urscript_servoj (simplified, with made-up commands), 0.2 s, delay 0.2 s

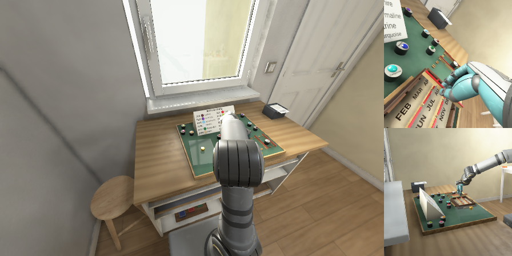R joints -18 14 -46 106 -37 49 86, 426 -267 76, 4 -9 -100, 2 -100 9, 0, tips 13 33 104, 18 44 105, 4 45 105. Torso joints 385. Base. Camera 22 134 569, 75 -22 -63, -28 -96 0
servoj([-0.3145, 0.2409, -0.7952, 1.8463, -0.6403, 0.8476, 1.4962])
rq_move(255)
set_thumb([0.013, 0.033, 0.104])
set_index([0.018, 0.044, 0.105])
set_middle([0.004, 0.045, 0.105])
set_torso([0.385])
set_base([0.000, 0.000, 0.0000])

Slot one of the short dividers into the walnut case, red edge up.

servoj([-0.5104, 0.1062, -0.7588, 1.9939, -0.7814, 0.9641, 1.7668])
set_thumb([0.014, 0.043, 0.100])
set_index([0.017, 0.037, 0.102])
set_middle([0.004, 0.041, 0.103])
set_base([0.000, 0.000, 0.0003])
